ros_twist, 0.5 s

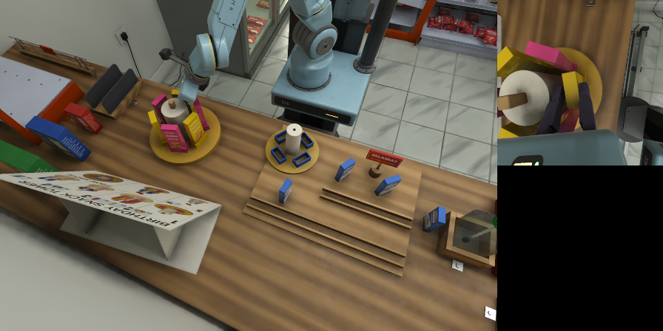R 430 -294 975, 18 -60 -78, -96 -29 0, 23. Base. Camera 888 171 1604, -42 -25 -87, -40 91 -7

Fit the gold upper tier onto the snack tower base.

twist: {linear: {x: -0.016, y: 0.067, z: 0.063}, angular: {x: 0.00, y: 0.00, z: 0.03}}
gripper: {position: 0.023}
cmd_vel: {linear: {x: 0.000, y: 0.000}, angular: {z: 0.000}}
